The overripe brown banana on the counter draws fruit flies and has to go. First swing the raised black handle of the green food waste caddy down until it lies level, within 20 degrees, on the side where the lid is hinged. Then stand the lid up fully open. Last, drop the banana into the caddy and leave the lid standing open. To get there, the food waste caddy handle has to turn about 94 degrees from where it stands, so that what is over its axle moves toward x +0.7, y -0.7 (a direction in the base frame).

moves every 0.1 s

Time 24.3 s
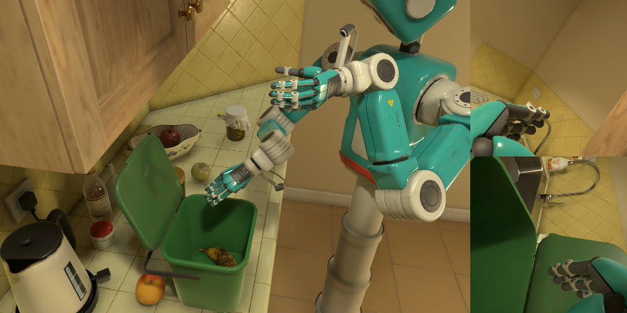C535 R492634408454586524433484428064t510492581i514570582m503570583r492570580l481568568e527621465 L514552376401498517516505598063t510508581i514431582m503430583r492430580l481431568e570597365

R504459502
R504468502
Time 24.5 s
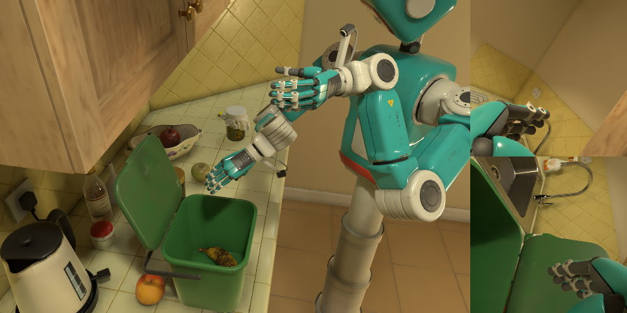C535 R493626408454586524433484427064t510492581i514570582m503570583r492570580l481568568e524619463 L514552376401498517516505598063t510508581i514431582m503430583r492430580l481431568e570597365

R503476502
R502487501
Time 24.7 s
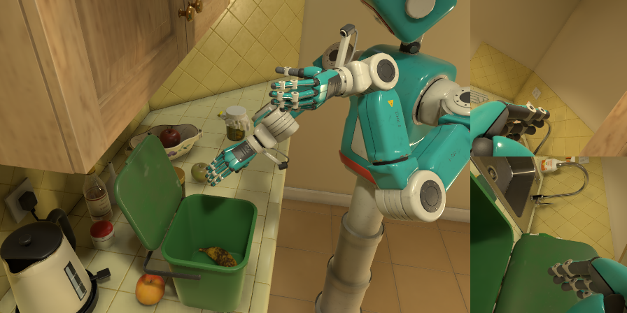C535 R493622408454586524433484428064t510492581i514570582m503570583r492570580l481568568e523617462 L514552375401498517516505598063t510508581i514431582m503430583r492430580l481431568e570597365

R502495501
hold
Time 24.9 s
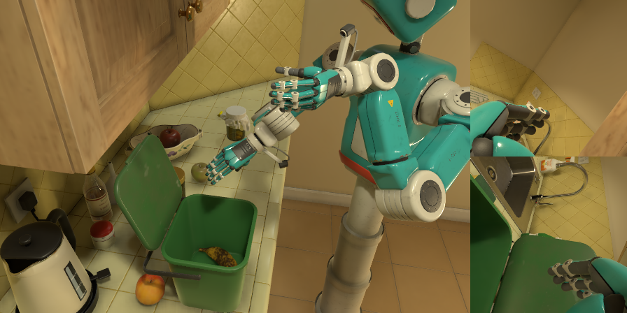C535 R493621409454586524433485428064t510492581i514570582m503570583r492570580l481568568e523617461 L514552375401498517516505598063t510508581i514431582m503430583r492430580l481431568e570597365

hold
hold
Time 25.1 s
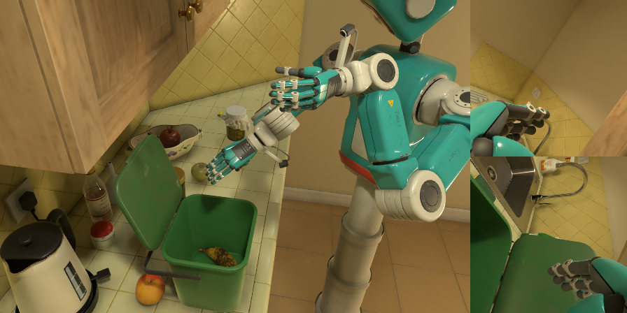C535 R493621409454586524433485428064t510492581i514570582m503570583r492570580l481568568e523617461 L514552376401498517516505598063t510508581i514431582m503430583r492430580l481431568e570597365

hold
hold
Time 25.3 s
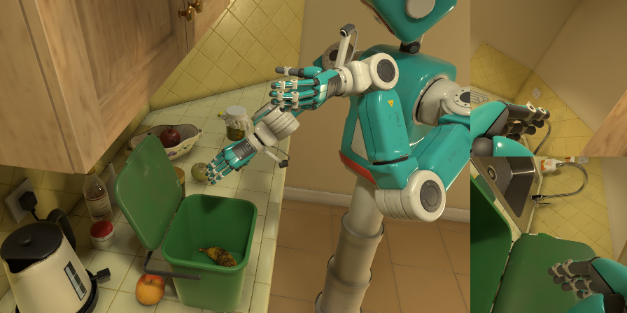C535 R493622409454586524433485428064t510492581i514570582m503570583r492570580l481568568e523617461 L514552376401498517516505598063t510508581i514431582m503430583r492430580l481431568e570597365

hold
hold
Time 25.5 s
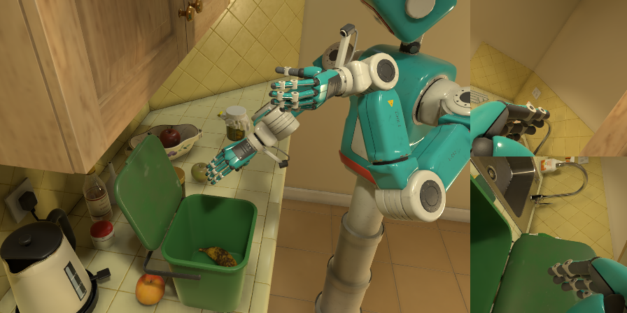C535 R493622409454586524433485428064t510492581i514570582m503570583r492570580l481568568e523617461 L514552376401498517516505598063t510508581i514431582m503430583r492430580l481431568e570597365

hold
hold
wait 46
done
